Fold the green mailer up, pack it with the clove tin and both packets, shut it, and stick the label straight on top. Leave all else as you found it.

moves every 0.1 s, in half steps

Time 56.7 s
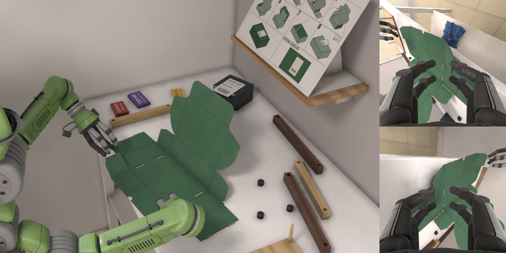C536 R486765503484568572458430557027t519478646i518522647m482522646r482478647e422738443 L432764577564567462458571557028t518522646i518478647m482478647r482522647e355740535

R494498497 L495498496
hold
hold
hold
R500524496 L493520504
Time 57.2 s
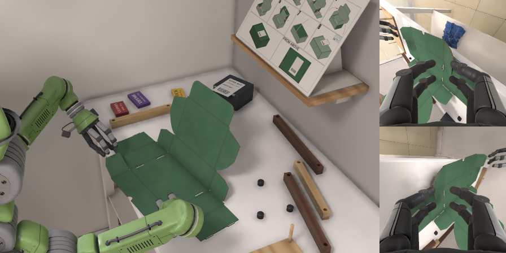C536 R486765502484568572458430557027t519478646i518522647m482522646r482478647e422738443 L432764576564567462458571557028t518522646i518478647m482478647r482522647e354740535

R499546494500502500500t500502500i500497500m500498500r500503500 L490540507t500497500i500503500m500503500r500497500
R491546505t500505500i500495500m500495500r500506500 L500542496t500495500i500505500m500505500r500495500
R482530521 L512528480i500505500m500505500r500495500
R477512528499500498500t500505500i500495500m500495500r500506500 L516514471503500501500t500495500i500505500m500505500r500494500
R477502528496500497500t500505500i500495500m500495500r500506500 L516506471504500503500t500495500i500505500m500505500r500494500
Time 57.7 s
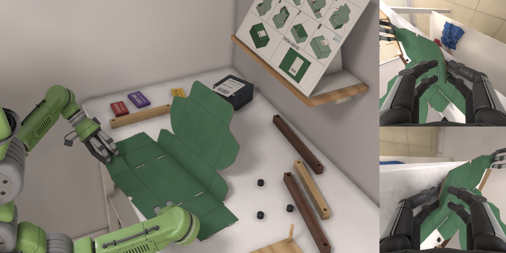C536 R483773506484568572459430558017t519483646i518517647m482517646r482484647e418741443 L433772574563568462458571557018t518517646i518483647m482483647r482517647e354742533

R477496526495500496500t500505500i500495500m500495500r500506500 L516500471506500503500t500495500i500505500m500505500r500494500
R479494525495500496500t500505500i500495500m500495500r500506500 L516498475507500505500t500495500i500505500m500505500r500494500
R488496515496500497500t500505500i500495500m500495500r500506499 L509498484t500495500i500505500m500505500r500494500
Rt500505500i500495500m500495500r500506499 L503500494t500495500i500505500m500505500r500494500
Rt500505500i500495500m500495500r500501499 Lt500495500i500506500m500506500r500499499
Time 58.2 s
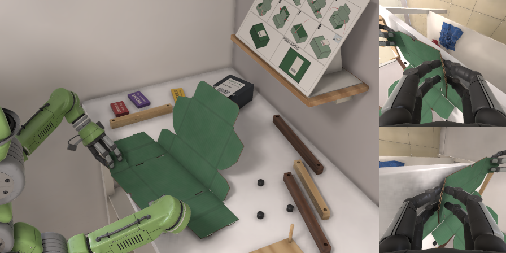C536 R479773510486571569457433560003t519491646i518511647m482510647r482490647e416741444 L437773569561571465456567560004t518509646i518489647m482490647r482510648e353743530

R497498499t500505500i500500499m500495500 Lt500495500i500501500m500506500
R497498499t500502500i500497499m500497500r500502499 Lt500497498i500507496m500506497r500491496
Rt500511494i500481490m500484491r500520491 Lt500486491i500524486m500521487r500473486
Rt500522486i500465478m500469479r500535478 Lt500475483i500538474m500534474r500460473
Rt500529479i500456466m500460467r500543467 Lt500472480i500542467m500539468r500456466
